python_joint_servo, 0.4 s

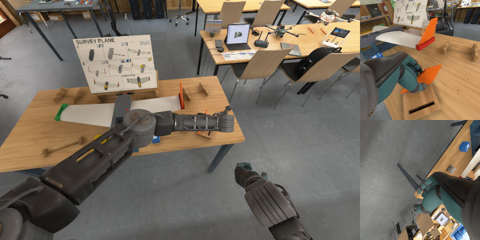R joints 36 36 -51 131 24 -97 -60, 478 -139 193, 75 -45 -48, 0 73 -69, 33, tips 15 23 124, 21 71 126, 4 71 126, -12 71 121. L joints 73 9 -96 56 42 -96 160, 677 157 69, 44 6 -90, 16 -99 1, 24, tips 15 -27 124, 23 -66 126, 7 -66 125, -10 -40 66. Torso joints 426. Base. Head 31 55. Camera 221 37 719, 49 30 -82, 52 -85 0
right.servo_j([0.635, 0.628, -0.887, 2.291, 0.414, -1.690, -1.045])
right.gripper.move(0.033)
right.move_thumb(0.015, 0.023, 0.124)
right.move_index(0.021, 0.071, 0.126)
right.move_middle(0.004, 0.071, 0.126)
right.move_ring(-0.012, 0.071, 0.121)
left.servo_j([1.275, 0.165, -1.670, 0.973, 0.735, -1.672, 2.794])
left.gripper.move(0.024)
left.move_thumb(0.015, -0.027, 0.124)
left.move_index(0.023, -0.066, 0.126)
left.move_middle(0.007, -0.066, 0.125)
left.move_ring(-0.010, -0.040, 0.066)
torso.move(0.426)
base.move(0.000, 0.000, 0.000)
head.move(0.549, 0.960)

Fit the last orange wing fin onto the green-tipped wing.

right.gripper.move(0.034)
left.servo_j([1.275, 0.166, -1.670, 0.975, 0.734, -1.671, 2.796])
left.gripper.move(0.015)
left.move_thumb(0.015, -0.032, 0.124)
left.move_index(0.023, -0.060, 0.126)
left.move_middle(0.007, -0.061, 0.125)
